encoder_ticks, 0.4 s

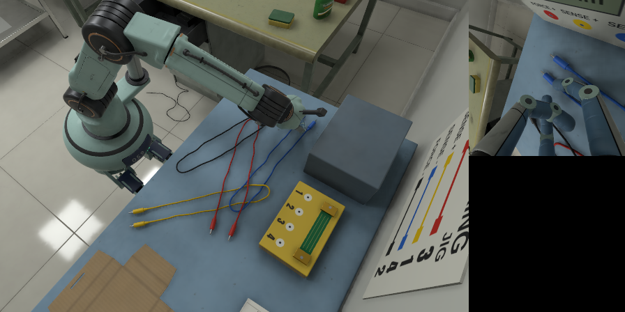R joints -17 22 85 41 52 89, 536 303 42, 6 62 -79, -10 -78 -62, 28, tips 0 28 100, 16 9 147, -16 9 147. Torso joints 55. Base. Camera 723 -209 744, -33 37 -87, 81 58 -6
1857,2295,3018,2514,2645,3060,28,0,28,100,16,9,147,-16,9,147,55,0,0,2048

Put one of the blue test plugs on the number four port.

1844,2326,3007,2521,2625,3051,28,0,28,102,16,9,147,-16,9,147,55,0,0,2048
